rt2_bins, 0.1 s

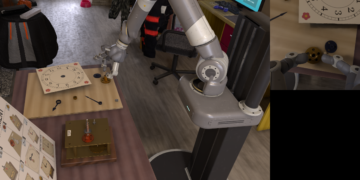R 474 -346 878, 45 6 -89, 23 -97 5, 30, tips 0 -28 157, 30 125 157, 0 26 160, -30 125 157. Base. Camera 568 834 1640, -18 -79 -59, -98 17 7

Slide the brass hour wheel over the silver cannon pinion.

0 128 128 126 128 128 128 204 128 128 128 128 128 128 128 128 128 128 128 128 128 128 128
